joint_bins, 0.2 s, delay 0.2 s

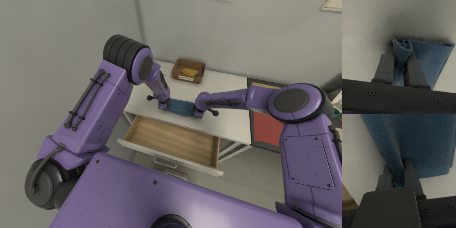R joints 108 -2 35 81 -56 -43 -10, 551 -33 819, 21 0 -98, 98 0 21, 21. L joints 121 -12 0 95 22 -16 -93, 545 190 819, 21 0 -98, 98 -1 21, 20. Torso joints 772. Base. Head 17 58. Camera 114 20 1474, 51 15 -85, 29 -96 0

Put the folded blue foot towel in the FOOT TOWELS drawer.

138 110 111 139 88 151 175 24 128 132 133 138 118 162 118 20 129 128 128 128 128 128
